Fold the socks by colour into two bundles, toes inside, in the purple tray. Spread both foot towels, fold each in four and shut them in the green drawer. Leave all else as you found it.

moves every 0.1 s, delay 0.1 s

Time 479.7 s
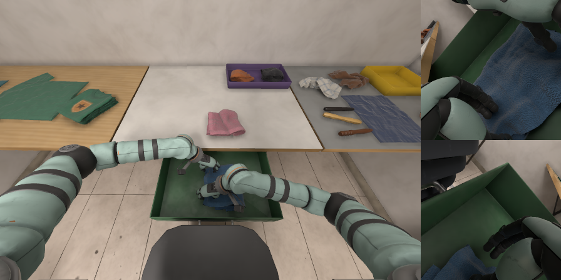C554 R500647290500600500400500502033t513517604i518562605m503562605e593605269 L501647319500600500400500502031t513483604i518439605m504439605e413581295 E500545

R502503499 L500503499
R503505498 L500504499
R503505498 L500505499
R503505499 L500506498
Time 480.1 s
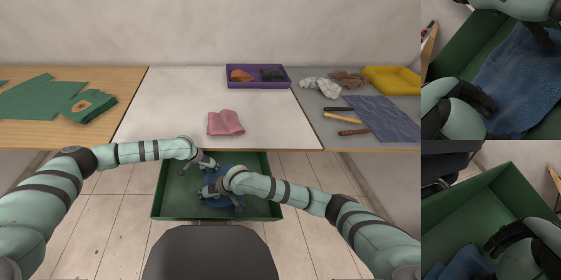C554 R501649289500600500400500502033t513517604i518562605m503562605e593606268 L501649319500600500400500502031t513483604i518439605m504439605e414582295 E500545

R504505498e501503495 L500506498
R504505498e501503494 L500505499
R503505498 L499505499
R502505499 L499505499
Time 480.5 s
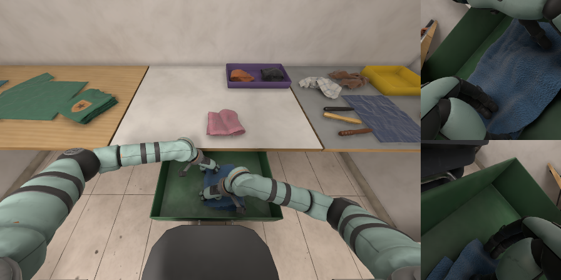C554 R503652289500600500400500502032t513517604i518562605m503562605e594607266 L501652318500600500400500502032t513483604i518438605m504439605e414584294 E500545

R502504499 L499505499
R502503499499500500500t500500501 L499504499
Lm500499501
L499503499500501501500
